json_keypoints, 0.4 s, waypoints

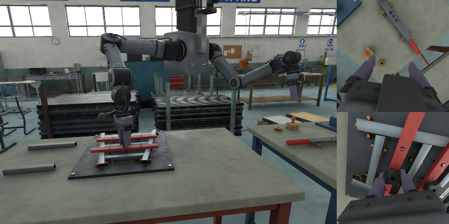R 154 -676 61, 0 0 -100, -99 17 0, 42. L 658 77 208, 24 -7 -97, -1 -100 7, 94. Base. Camera 858 -1142 409, -66 71 -25, 74 68 -2
{"right": {"points": [154.3, -676.2, 181.0, 184.8, -681.1, 61.0, 124.1, -670.8, 61.0]}, "left": {"points": [629.9, 85.1, 324.6, 657.7, 19.8, 212.2, 658.6, 133.5, 204.2]}, "base": [0.0, 0.0, 0.000]}

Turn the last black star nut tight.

{"right": {"points": [153.8, -676.9, 181.0, 165.9, -700.0, 61.1, 142.3, -653.7, 61.0]}, "left": {"points": [629.7, 84.7, 324.6, 657.4, 19.4, 212.3, 658.4, 133.1, 204.2]}, "base": [-0.1, -0.1, 0.000]}
